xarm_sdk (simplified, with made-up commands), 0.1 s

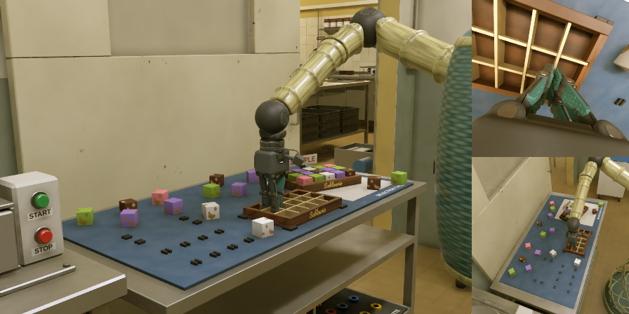R 608 -20 41, 0 0 -100, 16 99 0, 4. Camera -27 1115 427, 54 -82 -19, -84 -55 -2
arm.set_servo_cartesian([608.4, -20.2, 40.5, 180.0, 0.2, 170.7])
arm.set_gripper_position(27)

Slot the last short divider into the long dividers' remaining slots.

arm.set_servo_cartesian([608.5, -20.3, 38.5, 179.9, 0.0, 170.7])
arm.set_gripper_position(0)
